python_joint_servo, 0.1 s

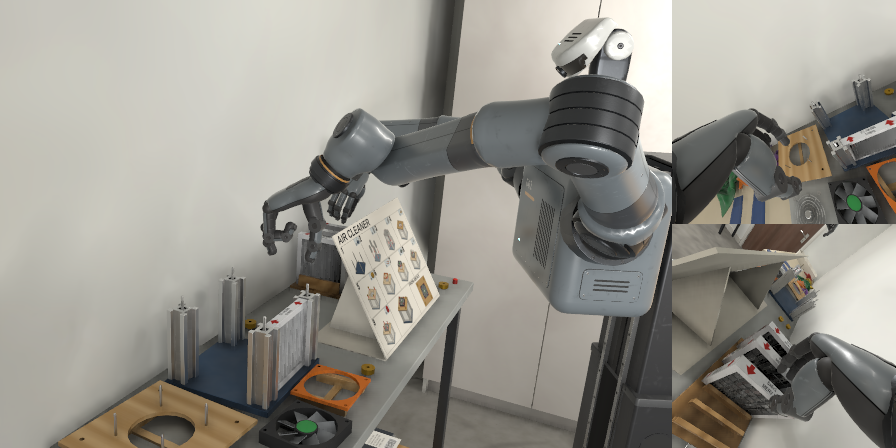R joints 31 96 -47 55 146 -76 -111, 451 -665 193, 23 -11 -97, 41 91 0, 34, tips 17 21 124, 26 72 125, 6 72 125, -15 72 121. L joints 122 78 -113 128 77 -51 69, 559 118 354, 0 -1 -100, -98 20 0, 31, tips 17 -13 124, 26 -79 125, 6 -43 74, -13 -40 67. Torso joints 747. Base. Camera 502 1084 697, -1 -96 -29, -100 0 6
right.servo_j([0.533, 1.680, -0.812, 0.961, 2.550, -1.320, -1.936])
right.gripper.move(0.034)
right.move_thumb(0.017, 0.021, 0.124)
right.move_index(0.026, 0.072, 0.125)
right.move_middle(0.006, 0.072, 0.125)
right.move_ring(-0.015, 0.072, 0.121)
left.servo_j([2.137, 1.361, -1.964, 2.234, 1.346, -0.885, 1.212])
left.gripper.move(0.031)
left.move_thumb(0.017, -0.013, 0.124)
left.move_index(0.026, -0.079, 0.125)
left.move_middle(0.006, -0.043, 0.074)
left.move_ring(-0.013, -0.040, 0.067)
torso.move(0.747)
base.move(0.000, 0.000, 0.000)

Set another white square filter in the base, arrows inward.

right.servo_j([0.526, 1.671, -0.813, 0.956, 2.547, -1.308, -1.942])
right.move_thumb(0.017, 0.020, 0.124)
left.servo_j([2.137, 1.362, -1.964, 2.235, 1.346, -0.886, 1.212])
left.move_thumb(0.016, -0.013, 0.124)
left.move_middle(0.006, -0.044, 0.074)
